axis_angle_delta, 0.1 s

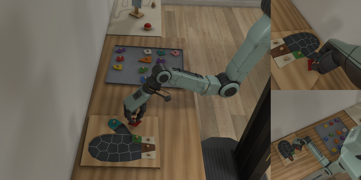R 620 168 68, 2 0 -100, 90 43 2, 0, tips 19 42 148, 21 70 150, 8 53 86, -13 49 76. Base. Camera 586 976 1046, 3 -72 -70, -100 -5 1

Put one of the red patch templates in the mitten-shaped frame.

position: -0.5 6.3 0.0; rotation: 0.05 0.00 1.00 15.8; gripper: 0.0; thumb: 0.0 0.2 -0.1; index: 0.0 -0.2 -0.1; middle: 0.0 0.0 0.0; ring: 0.0 0.0 0.1
base: 0.0 0.0 0.0
